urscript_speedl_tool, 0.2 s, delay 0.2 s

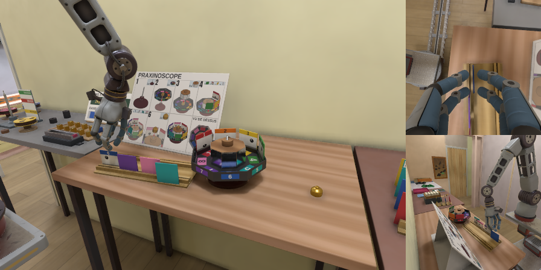R -304 279 678, -35 93 12, 33 0 95, 14, tips 19 -15 147, 18 15 147, -18 15 146, -18 -15 147. Base. Camera 380, -2 37 93, 100 5 0

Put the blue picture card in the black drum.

speedl(in_tool([-0.032, 0.000, 0.078, 0.05, 0.03, -0.03]), a=5)
rq_move(226)
set_thumb([0.000, 0.000, 0.000])
set_index([0.000, 0.000, 0.000])
set_middle([0.000, 0.000, 0.000])
set_ring([0.000, 0.000, 0.000])
set_base([0.000, 0.000, 0.00])
